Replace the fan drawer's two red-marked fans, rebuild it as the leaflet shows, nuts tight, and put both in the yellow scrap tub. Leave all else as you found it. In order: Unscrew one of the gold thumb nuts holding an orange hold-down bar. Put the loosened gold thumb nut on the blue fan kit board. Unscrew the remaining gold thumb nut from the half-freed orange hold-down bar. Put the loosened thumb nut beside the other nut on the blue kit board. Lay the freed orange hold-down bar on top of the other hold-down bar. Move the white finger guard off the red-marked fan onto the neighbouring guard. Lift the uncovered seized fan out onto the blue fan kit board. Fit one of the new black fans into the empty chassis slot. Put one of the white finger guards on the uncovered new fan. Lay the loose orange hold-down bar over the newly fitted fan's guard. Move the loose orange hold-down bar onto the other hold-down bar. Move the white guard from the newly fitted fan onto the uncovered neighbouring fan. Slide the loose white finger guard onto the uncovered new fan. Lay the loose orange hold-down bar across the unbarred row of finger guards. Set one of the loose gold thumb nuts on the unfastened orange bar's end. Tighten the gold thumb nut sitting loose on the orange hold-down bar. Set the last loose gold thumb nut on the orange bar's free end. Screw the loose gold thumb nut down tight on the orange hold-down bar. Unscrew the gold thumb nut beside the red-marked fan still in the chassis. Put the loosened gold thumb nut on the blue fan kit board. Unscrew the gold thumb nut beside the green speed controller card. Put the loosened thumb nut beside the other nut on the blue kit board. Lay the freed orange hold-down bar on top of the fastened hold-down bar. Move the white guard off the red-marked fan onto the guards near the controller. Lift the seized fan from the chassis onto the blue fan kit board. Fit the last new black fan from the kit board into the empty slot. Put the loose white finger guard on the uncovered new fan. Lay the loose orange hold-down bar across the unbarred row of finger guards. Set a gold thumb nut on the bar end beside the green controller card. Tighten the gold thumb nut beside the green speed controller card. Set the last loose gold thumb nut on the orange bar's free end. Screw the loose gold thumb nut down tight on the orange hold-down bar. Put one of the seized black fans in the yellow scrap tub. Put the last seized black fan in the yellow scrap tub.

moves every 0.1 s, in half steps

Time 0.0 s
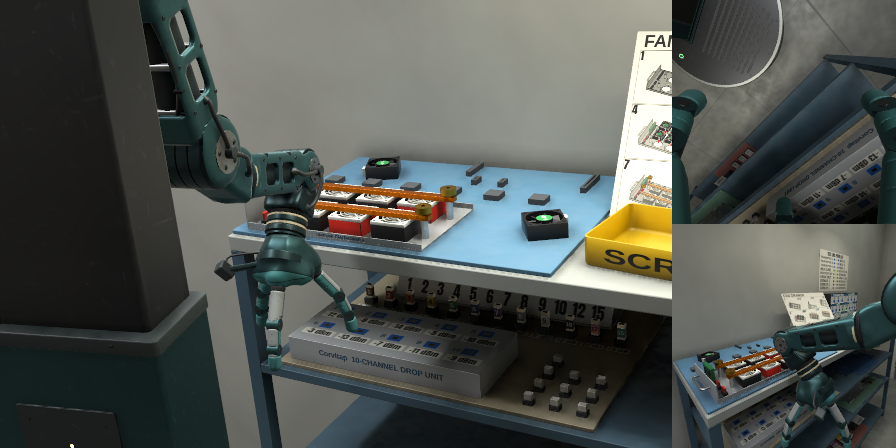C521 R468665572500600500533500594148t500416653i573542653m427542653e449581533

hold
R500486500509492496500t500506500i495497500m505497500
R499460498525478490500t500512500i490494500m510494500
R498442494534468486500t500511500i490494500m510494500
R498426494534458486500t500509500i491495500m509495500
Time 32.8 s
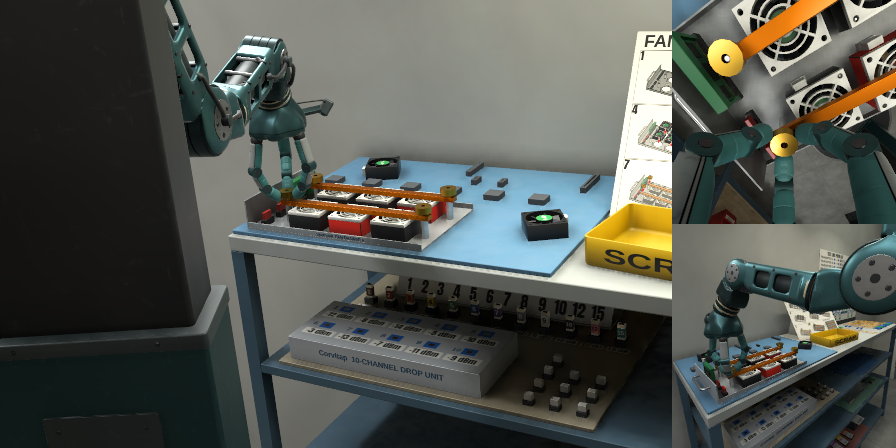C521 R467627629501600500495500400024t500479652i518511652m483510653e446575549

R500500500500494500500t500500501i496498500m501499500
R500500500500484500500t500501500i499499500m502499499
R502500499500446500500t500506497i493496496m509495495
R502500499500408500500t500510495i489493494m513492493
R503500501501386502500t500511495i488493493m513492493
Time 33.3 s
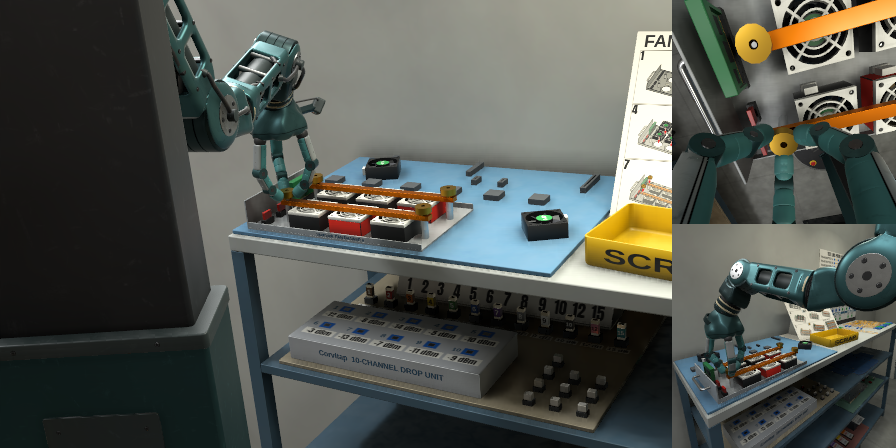C521 R467627629501600499532499405020t500481653i516509652m485509652e449574551

R503500501501378502500t500512495i487492493m514492493
R503498501501374502500t500512494i485491491m516491491
R501498502499376503500t500513494
R501498504498376501500
R501498504498378501500
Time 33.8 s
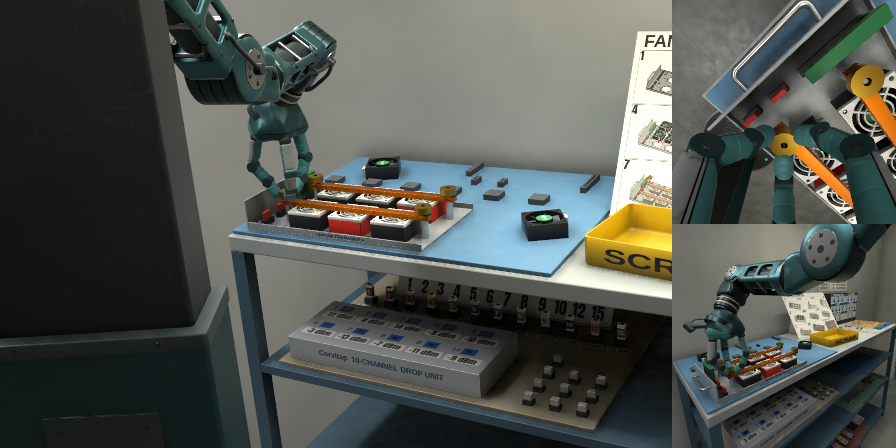C521 R467627629501600500599499486019t500482652i516509652m485508652e458562566

R499498503501392502500
R499498503501410502500
R499498503502422499500
R499498503502412495500e494416558
R498498501506394493500e479440546
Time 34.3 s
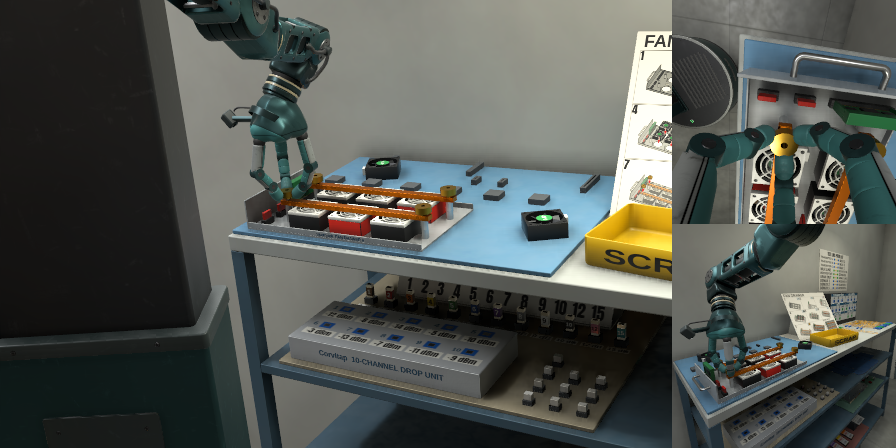C521 R467627629501600502576498565019t500482652i516509652m485508652e460543583

R498496501506380493500
R498498501500376496500
R498498501496374495500
R496498501490376497500
R497498503489396498500e462524491
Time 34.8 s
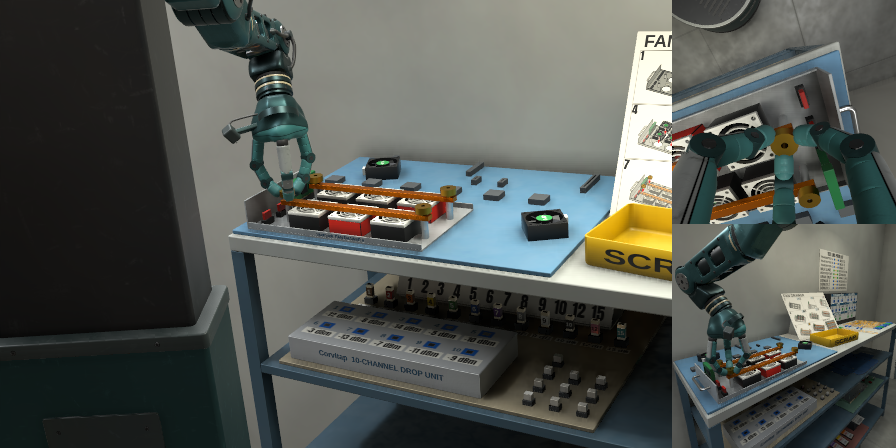C521 R467627629500600503477497597019t500482652i516509652m485508652e451540587

R498498501493426498500
R497498499499448498500
R497498499501456497500
R497498499499456498500
R499498498499454498500
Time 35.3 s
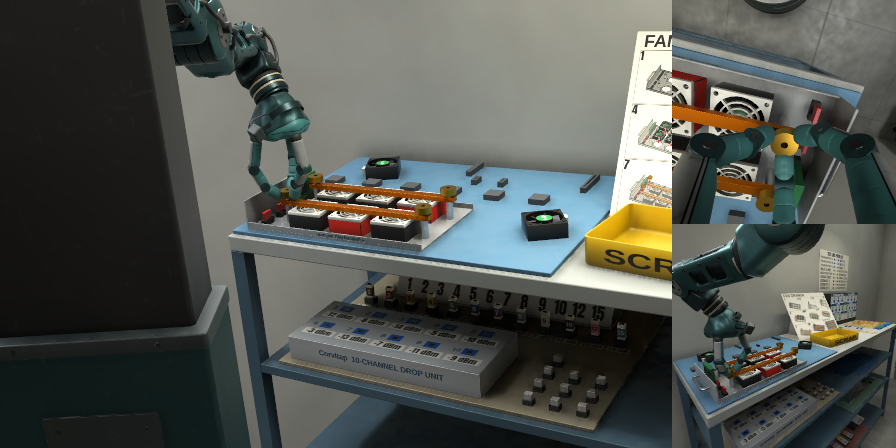C521 R467627629500600500434500576019t500482652i516509652m485508652e446552579

R497498499500432500500
R497498499500400500500
R497498499502380499500
R499498498502376499500
R499498498502376499500
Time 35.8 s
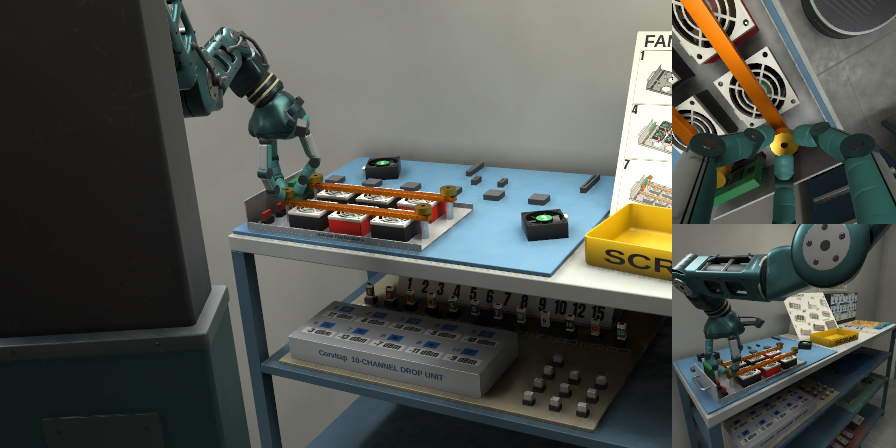C521 R467627629499600499400499506019t500482652i516509652m486508652e442568563

R499498498500374500500
R501498497502378499500
R501498497503384501500
R502498499504414499500
R502498499504458499500
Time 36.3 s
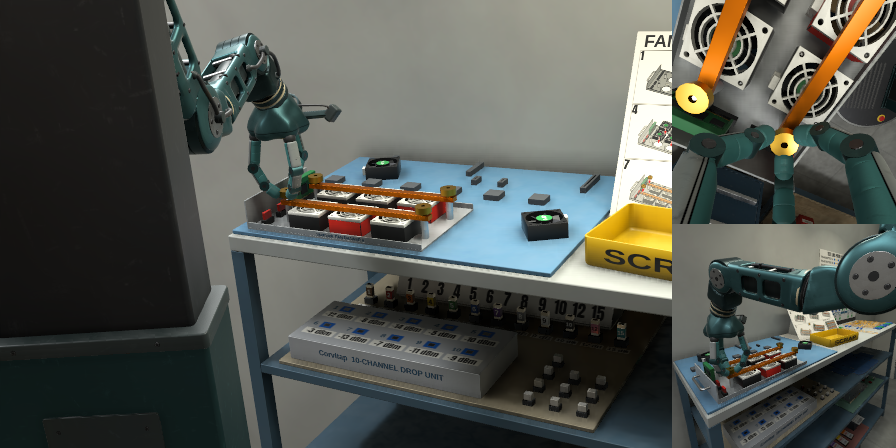C521 R467627629500600499451499413019t500482652i516509652m486508652e444575550

hold
hold
Rt500512494i485491492m515491492
R502498499500502500500t500506498i493495497m507496497
R503498501500504500500t500499500i500500501m500500501
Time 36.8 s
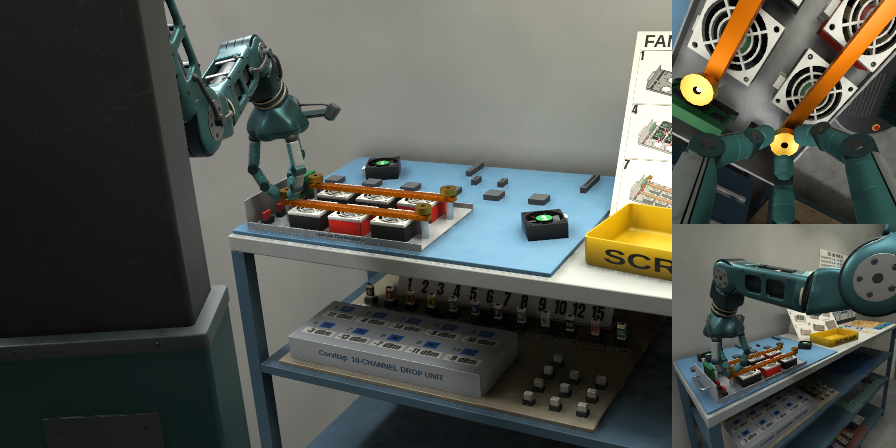C521 R467627629500600500454500411020t500481652i516509652m485509653e444576549

R503498501500508500500i501500500m499500500
R502498499500516500500t500498499i501501499m499501499
R500500500500552500500t500498500i502501499m499501499
R500502500500590500500t500497500i503502500m498501499
R499500503499610498500t500497500m498501499
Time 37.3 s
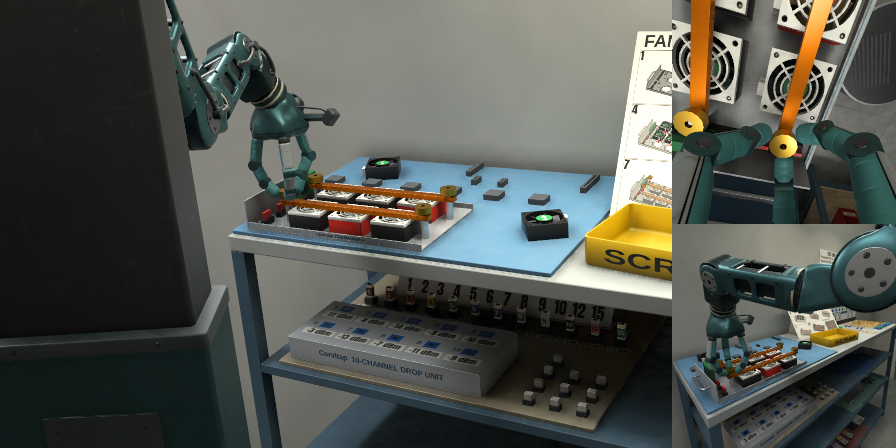C521 R467627629500600500419500441027t500478652i519511652m482511653e442574553

R499500503499614498500t500498500
R499498503499616498500m499501500
R501500502500616500500m498501500
R501498502502614499500t500499500
R500498500499612498500i501501500
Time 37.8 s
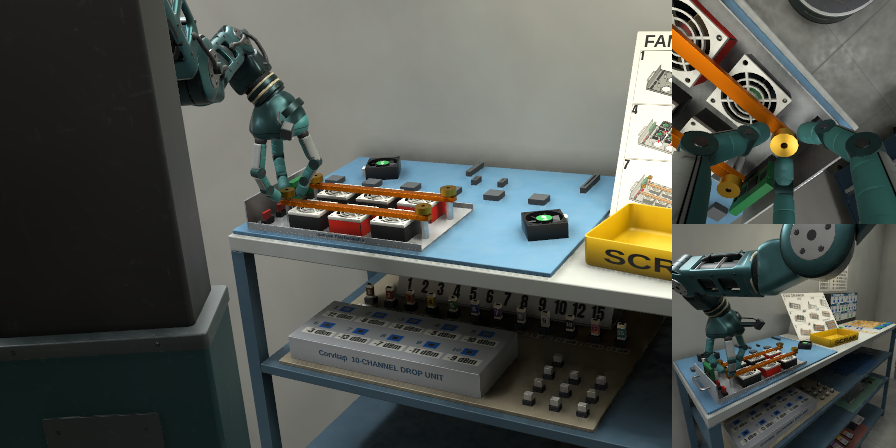C521 R467627629500600500408500540031t500476652i520512652m480512652e442563569

R500498500499604498500
R501500502500594500500
R500500500503594501500
R499498498506604500500e538414554
R500500496509612501500
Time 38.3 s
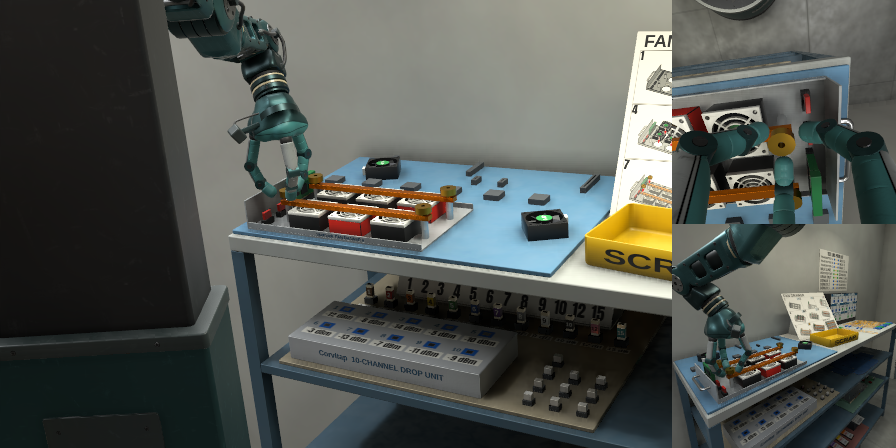C521 R467627630501600502466498594032t500475652i521512652m479512652e449543585

R501498497507616502500e541460512
R502502495503614503500
R502498499500612504500
R502502499498612505500e533522479
R501502502496612506500
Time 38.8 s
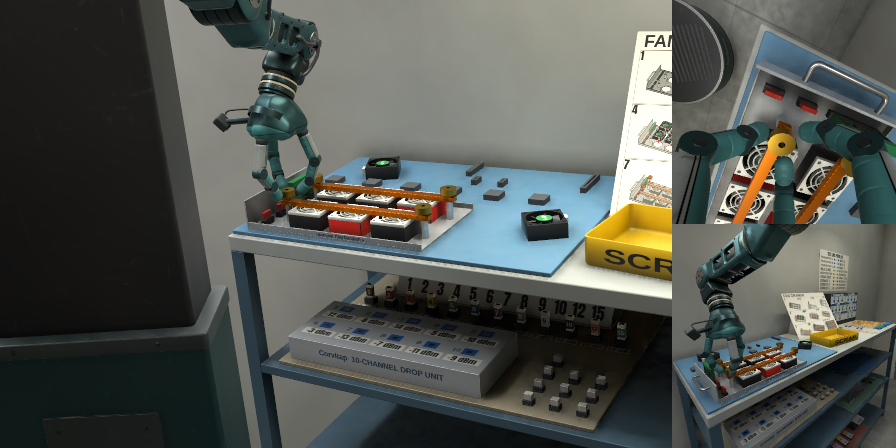C521 R467627630502600502571497571032t500475652i521512652m479512652e459540585

R500502500494612507500
R499500498497608503500
R499500498500608500500
R499500496500610500500
R499500498500612500500
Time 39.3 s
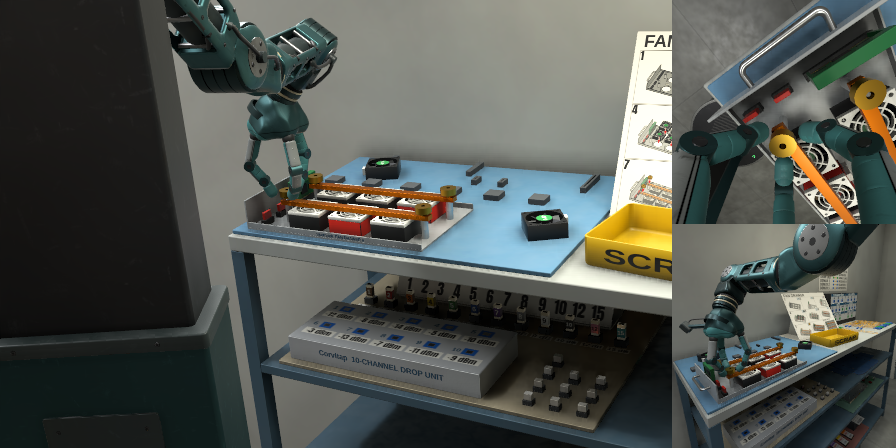C521 R467627629501600499598499479032t500475652i521512652m479512652e459560568

R499500498502614499500
R499500498502616499500
R499500498502614499500
R498500501500614500500
R498500501500614500500
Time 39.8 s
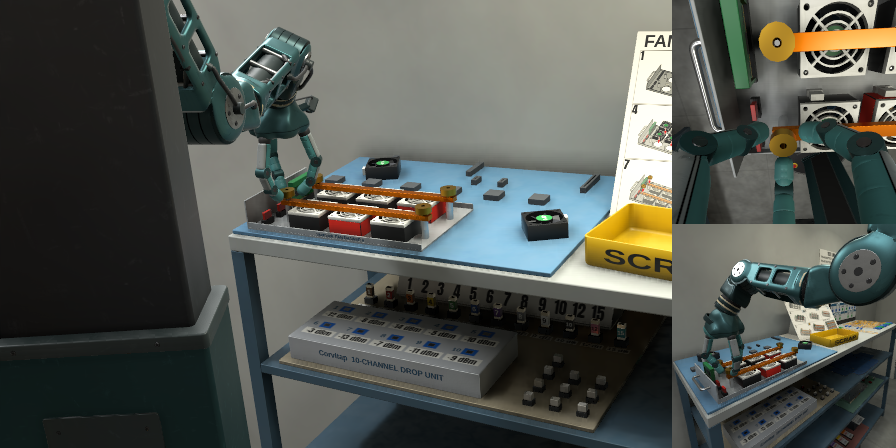C521 R467627629500600499541499409032t500475652i521512652m479512652e450573552

R498500501502604499500
R498500501502564499500
R498500501502524499500
hold
hold
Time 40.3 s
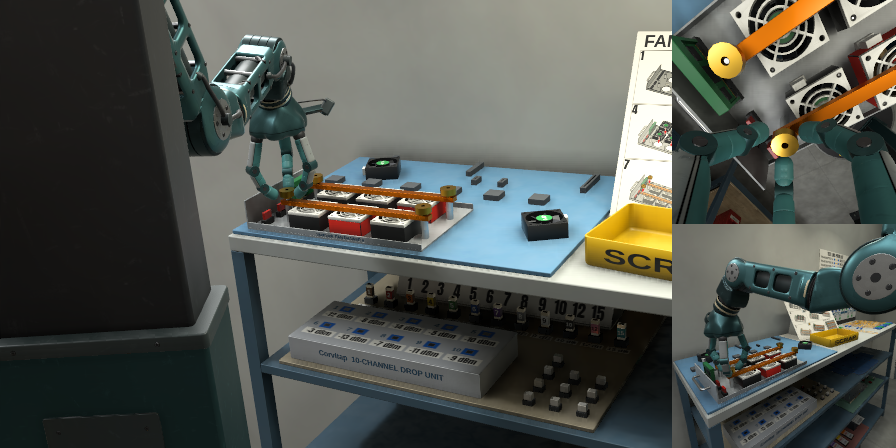C521 R467627629500600500493500400032t500475652i521512652m479512652e446575549

R500500500497498499500t500503500i498499500m502499500
R500502500497496499500t500504500i496498500m503498500
R500502500498494501500t500504500
R499500498501494502500t500504500i496498500m503498500
R502500499500492500500t500504500i496498500m503498500
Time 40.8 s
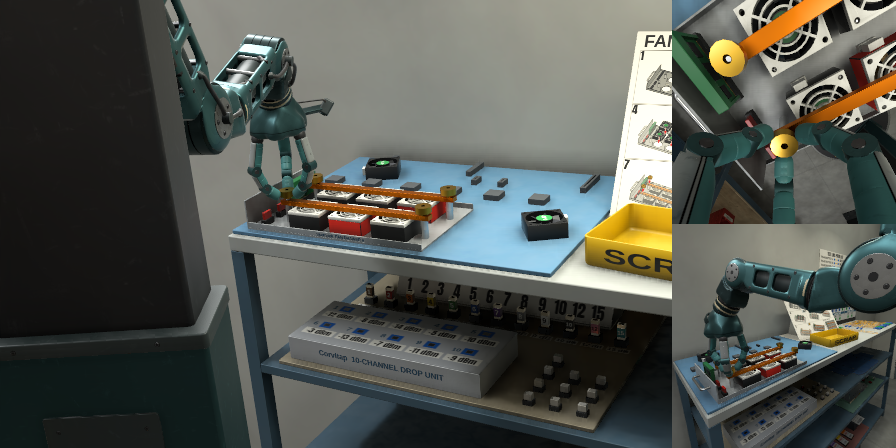C521 R467627629500600499497499400024t500480652i518510653m482510652e447575549

R500500500500484500500t500504500i496497500m503498500
R500500500498448501500t500501500i499499500m501500500
R499500498498408501500t500505498i493496496m506496497
R500500500501384502500t500509495i487493493m511493494
R500502500501378502500t500514493i484491490m515491491
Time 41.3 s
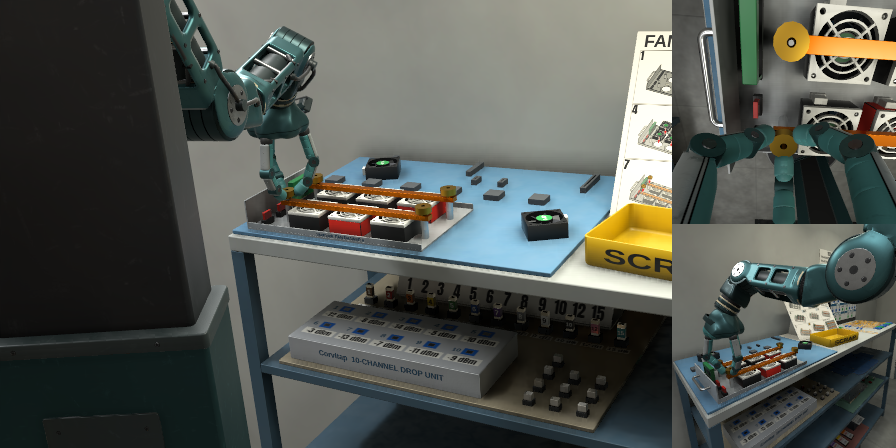C521 R467627629501600499561499421020t500482652i516509652m484509652e451572553

R500500500501376502500
R500498500499376503500t500512494i485491492
R500498500499376503500
R500498500499378503500
R500498500500398500500
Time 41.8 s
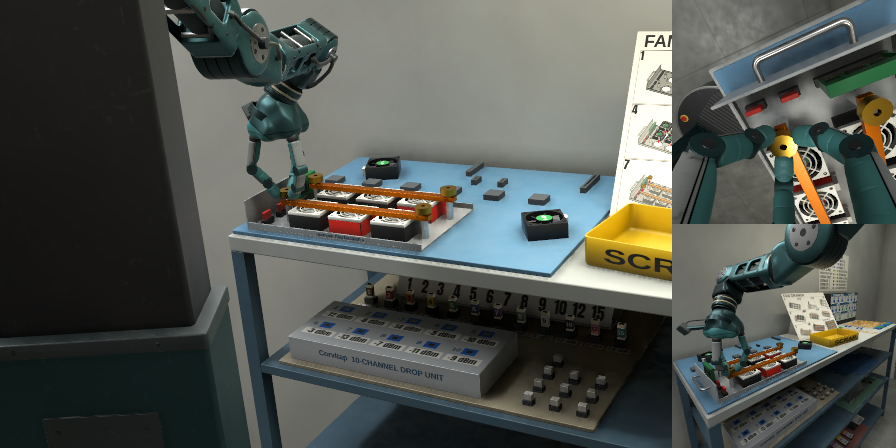C521 R467627629500600499598500518019t500482652i515509652m484509651e460556571

R499498498502418499500
R500498500502430499500
R502498499502428499500
R501498497503416497500
R501498497507404495500
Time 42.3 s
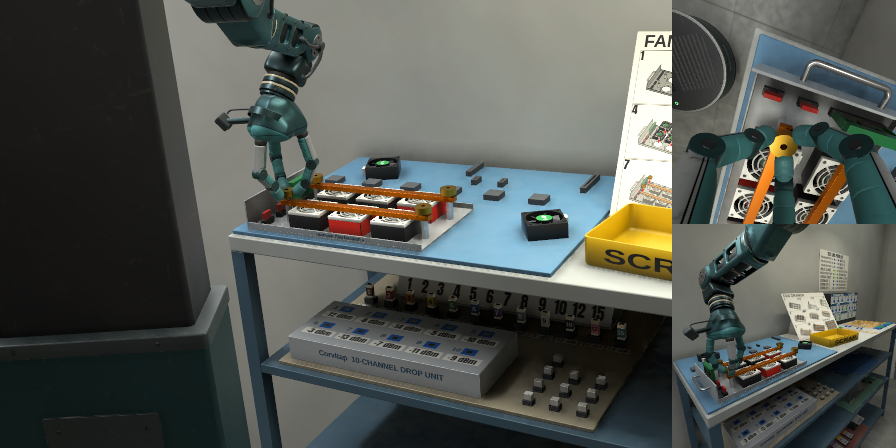C521 R467627629502600503562497578019t500482652i515509652m484509651e460539585

R499498498505398496500
R500498500500394496500
R502498499497394497500
R500498500493398498500
R501500502491404499500
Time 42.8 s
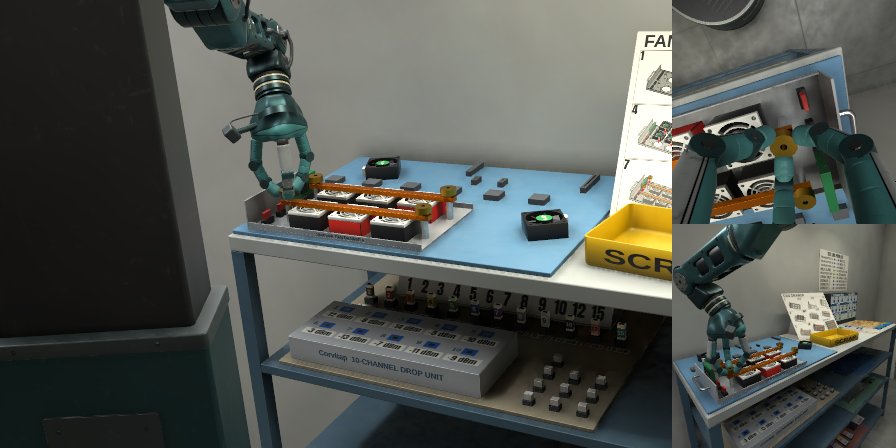C521 R467627629500600502474498597019t500482652i515509652m484509651e451540586

R501500502493420498500
R503498501497438499500
R503498501499448498500i486491492m514491493
R501498502499450498500i486491492m514491493
R501500502500440500500i486491492m514490492
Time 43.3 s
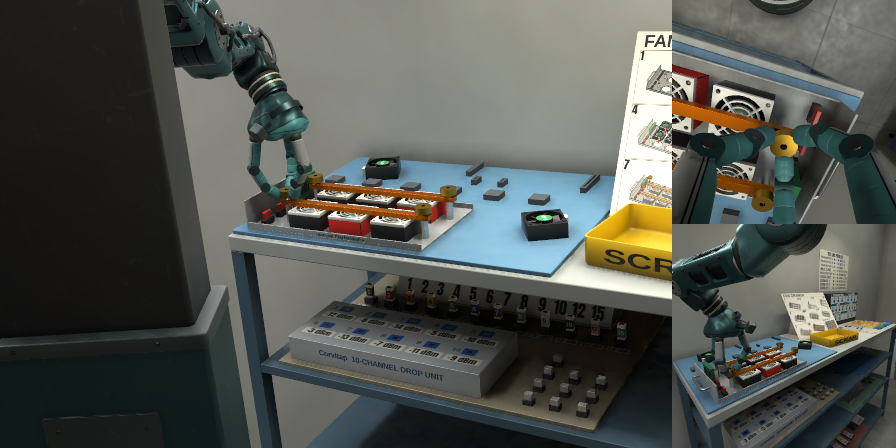C521 R467627629500600499427501568019t500482652i515509652m484509652e445552579

R501500502501414502500i486491492m514490492
R501500502501390502500i486491492m514490492
R500500500500378500500i486491492m514490492
R500500500500376500500i486491492m514490492
R500500500501376502500i486491492m514490492
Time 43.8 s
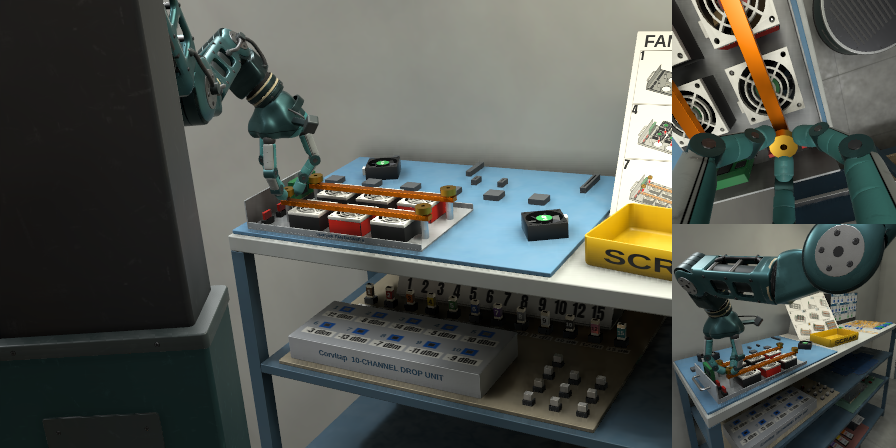C521 R467627629500600498403499474019t500482652i515509652m484509652e441568562

R500500500501378502500i486491492m514490492
R500500500503382501500i486491492m514490492
R500500500503394501500i486491492m514490492
R500496500502434499500i486491492m514490492
R500494500500474500500i486491492m514490492
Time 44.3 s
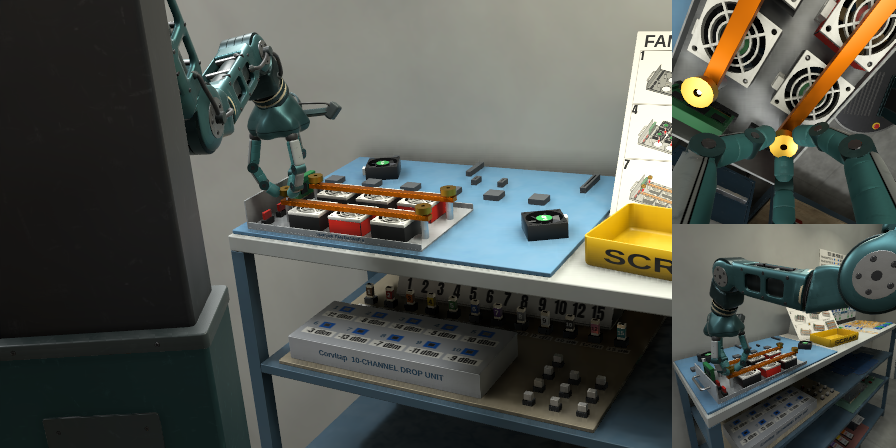C521 R467626629500600499454500411019t500482652i515509652m484509652e444575550

Ri486491492m514490492
R500498500500500500500i486491492m514490492
R500500500i486491492m514490492
Ri486491492m514490492
R500498500i486491492m514490492
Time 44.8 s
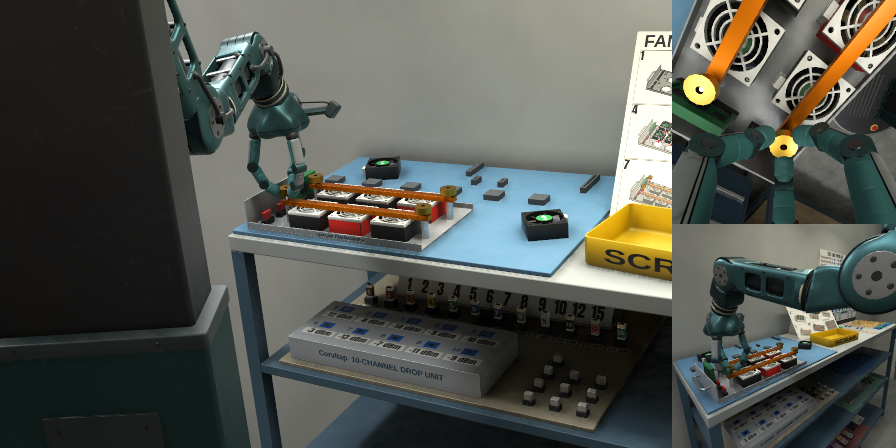C521 R467626629500600499455500411019t500482652i515509652m484509652e444575550

R503482497500502500500i486491492m514489492
R510468492500508500500i486491492m514489492
R533472475500526500500i486491492m514489492
R556486455500546500500i486491492m514489492
R574496440500560500500i486491492m514489492
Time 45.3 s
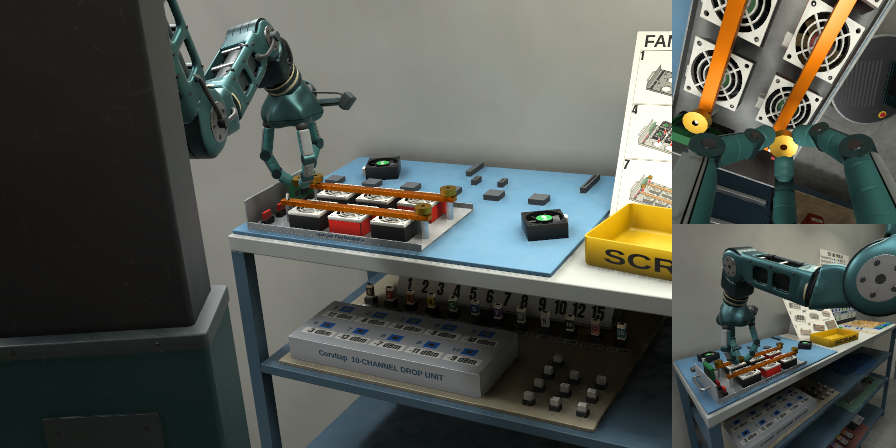C521 R475621623500600500435500424019t500482652i515509652m484509652e445576548

R584498434499566498500i486491492m514489492
R585500431497568499500i486491492m514489492
R585498431497568499500i486491492m514489492
R585498431499568498500i486491492m514489491
R587500431499570498500i486491492m514489491
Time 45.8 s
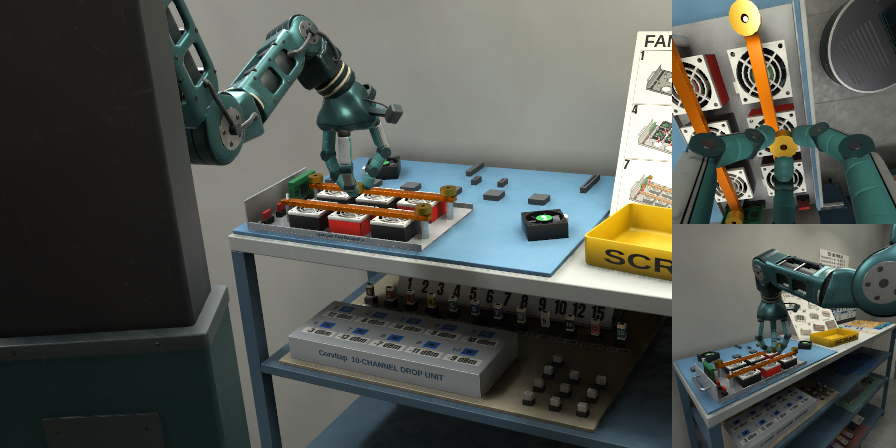C521 R498621604500600500403500476019t500482652i515509652m484509652e450577543

R585500431499570498500i486491492m514489491
R586498433499568498500i486491492m513489492
R585498431497568499500i486491492m513489492
R584500434497566499500i486491492m513489492
R577510439499562498500i486491492m513489492
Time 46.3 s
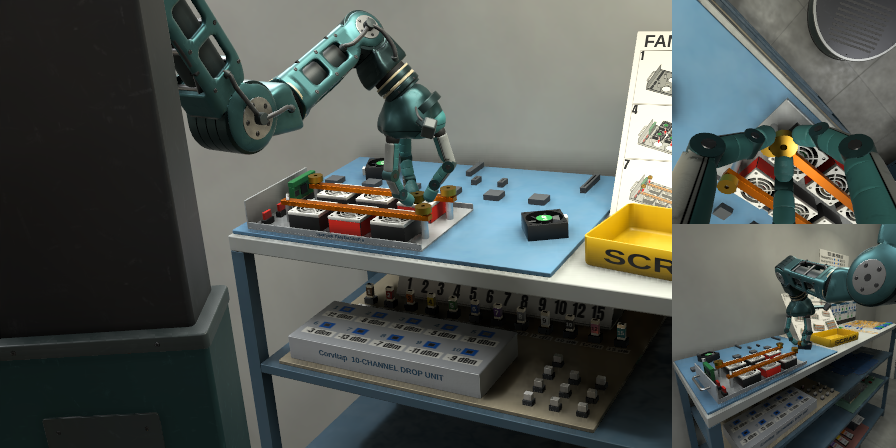C521 R521621587500600499407500537019t500482652i515509652m484509652e460574544

R566522447499552498500i486491492m513488492
R542540465500534500500i486491492m513488492
R521554483500516500500i486491492m513488492
R505558496499506498500i486491492m513488492
R499554498499502498500i486491492m513488491
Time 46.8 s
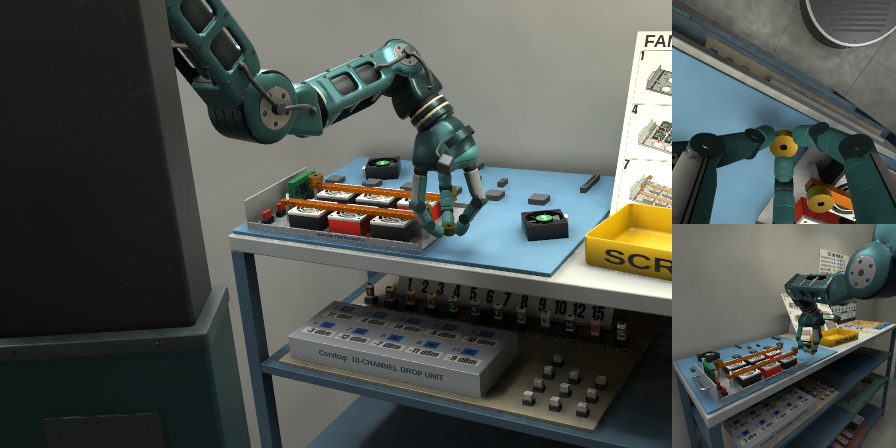C521 R528633580500600499417501556019t500482652i515509652m484509652e467571544

R498542501i486491492m513488491
R500528500i486491492m513488491
R500512500i486491492m513488492
Ri486491492m513488492
Ri486491492m513488492
Ri487491492m513488492
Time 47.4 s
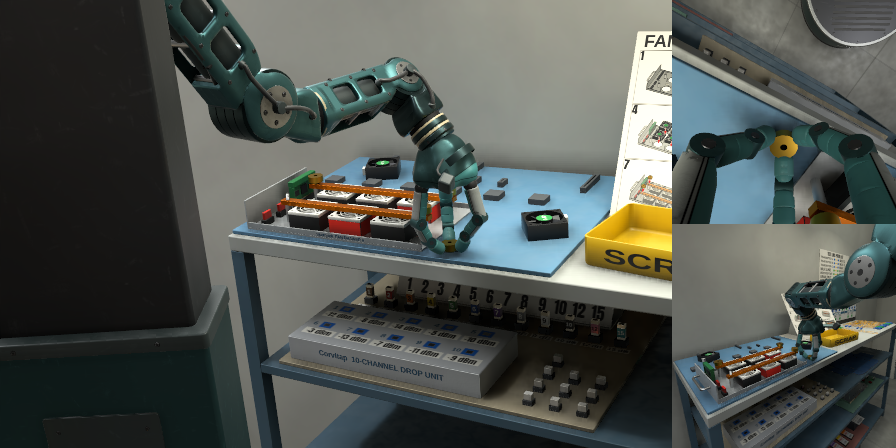C521 R528638580500600499417501556019t500482652i515509652m484509651e467571545

Ri487491492m513488492
Ri487491493m513488492
R500500500i487491493m513488492
R501500502i487491493m513488492
Ri487491493m513488492
Ri487491493m513488492
Ri487491493m513488492
Ri487491493m513488492
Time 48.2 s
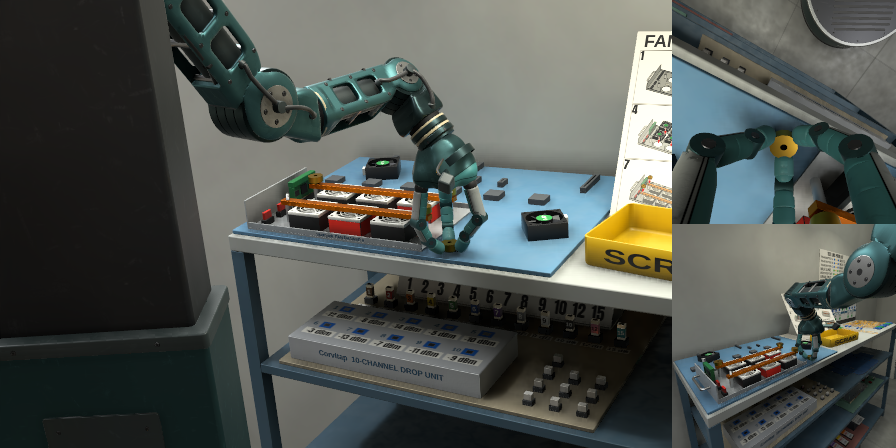C521 R528638581500600499417501556019t500482652i515509652m484509651e467571545

Rt500506497i493495496m507494496
Rt500499500i499500500m501500500
Ri501500500m499500500
Rt500499500i501501500m499501500
Rt500498500i502501500m498501500
Rt500497500i502501500m498501500
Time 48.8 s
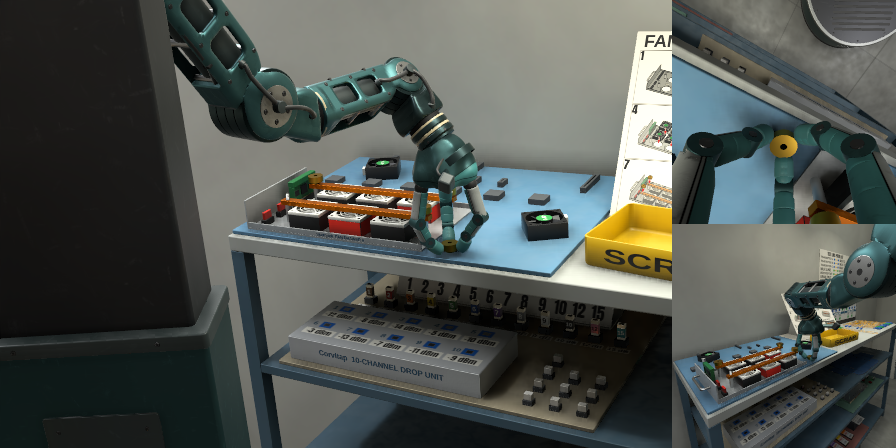C521 R528638581500600499417501556024t500480652i517510652m482510652e467571545

Rt500495500i505503500m496503500
hold
Rt500497500
Ri502501500
hold
hold
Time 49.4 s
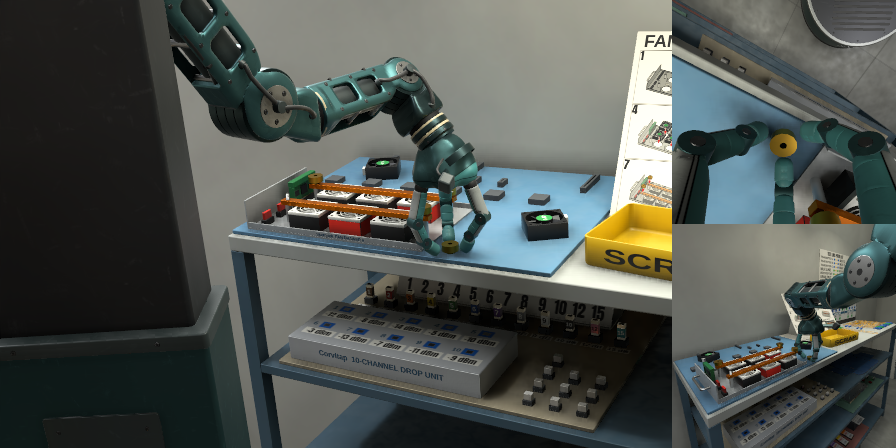C521 R528638581500600499417501556035t500474652i522513652m478513652e467571545

R500486500
R500464500
R498444505500502500500
R493436511500508500500
R485440529500522500500
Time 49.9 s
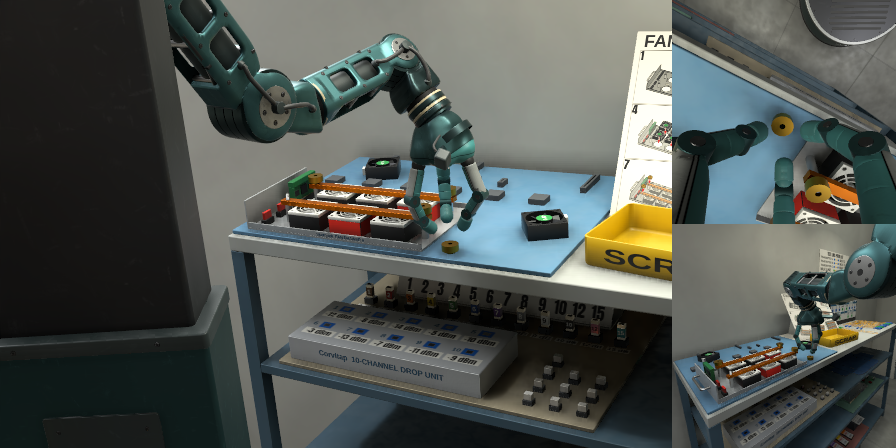C521 R528628582501600500419501558035t500474652i523513652m478513652e467571545

R474452550500538500500
R470468563498546501500
R471486560498544501500
R478496543500532500500
hold
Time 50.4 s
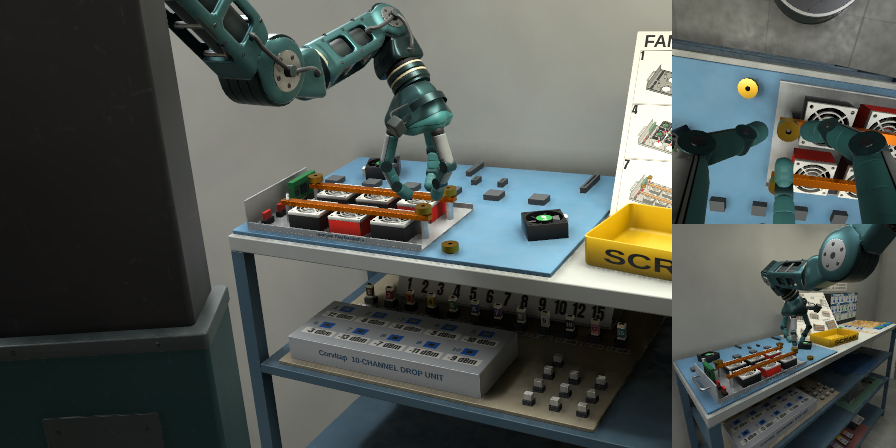C521 R522621594501600499441501581035t500474652i523513652m478513652e470563558

hold
R501500497
R500500500
R501506502501514502500
R500514500501542502500
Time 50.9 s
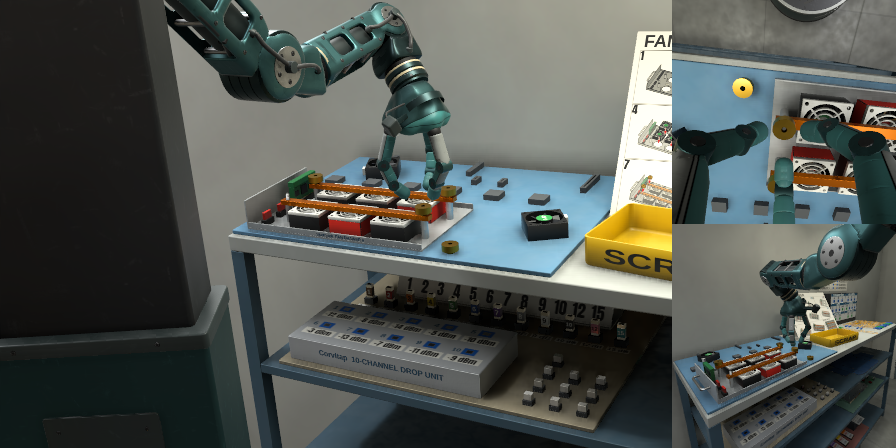C521 R521621595500600500447501585035t500474652i523513652m478513652e471562559

R499520498501566502500
R499520498498582501500
R499516498498592501500
R501514497502600499500
R501512497504606499500
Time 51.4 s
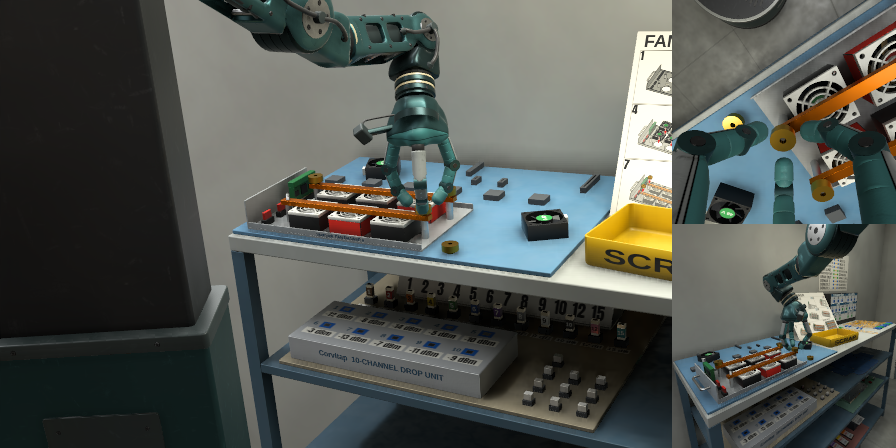C521 R521626595500600500518500598035t500474652i523513652m478513652e482547566

R499508498504608499500e553432504
R499502498502608499500e537466486
R499502496501608502500
R499500498499608503500e511532462
R500500500498608505500
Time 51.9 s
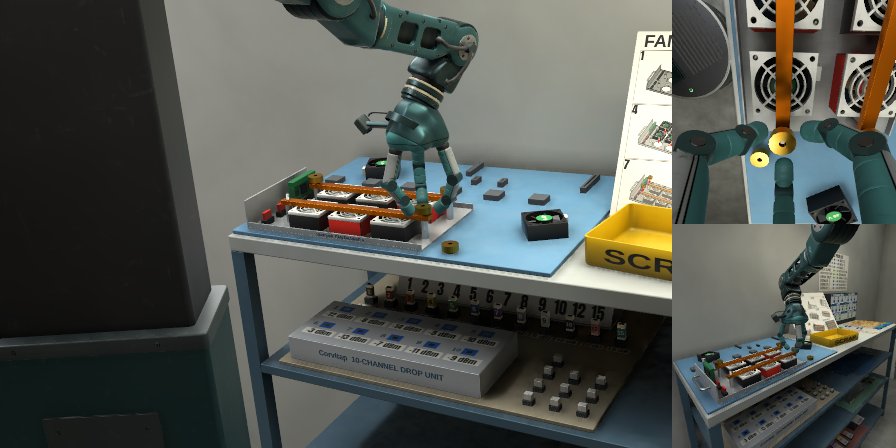C521 R521627595501600501592498539035t500474652i523513652m478513652e492541562

R499502498500608504500
R499502498499608503500
R497502497500600500500
R497500499500582500500
R497500499500560500500
